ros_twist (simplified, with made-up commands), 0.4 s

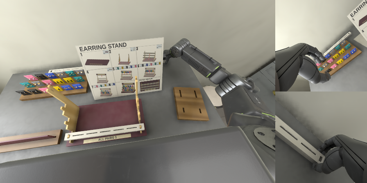R 637 -276 795, 0 0 -100, 100 3 0, 26, tips 13 19 104, 19 58 105, 6 57 105, -8 34 55, -18 32 50. L 358 401 1096, 0 0 -100, -100 0 0, 36, tips 13 -15 104, 20 -63 105, 5 -64 105, -9 -34 55, -18 -33 50. Base. Camera 120 -9 1298, 51 -7 -86, -14 -99 0

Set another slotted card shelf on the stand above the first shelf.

right_twist: {linear: {x: 0.000, y: 0.000, z: 0.000}, angular: {x: 0.00, y: 0.00, z: 0.00}}
right_gripper: {position: 0.008}
right_thumb: {thumb_x: 0.002, thumb_y: 0.031, thumb_z: -0.009}
right_index: {index_x: -0.001, index_y: -0.017, index_z: -0.005}
right_middle: {middle_x: -0.003, middle_y: -0.015, middle_z: -0.007}
right_ring: {ring_x: 0.000, ring_y: 0.000, ring_z: -0.010}
right_little: {little_x: 0.004, little_y: 0.001, little_z: -0.008}
left_twist: {linear: {x: 0.000, y: 0.000, z: 0.000}, angular: {x: 0.00, y: 0.00, z: 0.00}}
left_gripper: {position: 0.036}
left_thumb: {thumb_x: 0.000, thumb_y: 0.000, thumb_z: 0.000}
left_index: {index_x: 0.000, index_y: 0.000, index_z: 0.000}
left_middle: {middle_x: 0.000, middle_y: 0.000, middle_z: 0.000}
left_ring: {ring_x: 0.000, ring_y: 0.000, ring_z: 0.000}
left_little: {little_x: 0.000, little_y: 0.000, little_z: 0.000}
cmd_vel: {linear: {x: 0.000, y: 0.000}, angular: {z: 0.000}}
